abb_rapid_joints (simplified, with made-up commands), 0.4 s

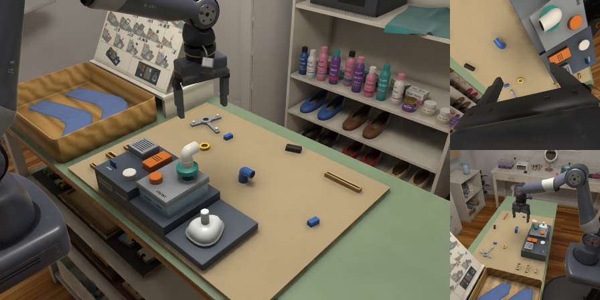R joints 12 33 77 0 70 92, 530 -102 225, 0 0 -100, -97 25 0, 102. Torso joints 538. Base. Camera -69 -800 716, 57 60 -56, 71 -70 -2
MoveAbsJ [12.3,33.4,76.8,0.1,69.8,92.2], v10, fine, tool0;
g_MoveTo 101.5;
Set_torso [537.5];
Set_base [0.0,0.0,0.0];

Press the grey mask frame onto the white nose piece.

MoveAbsJ [1.7,45.8,62.9,0.1,71.3,103.3], v400, fine, tool0;
Set_base [0.0,0.1,0.0];
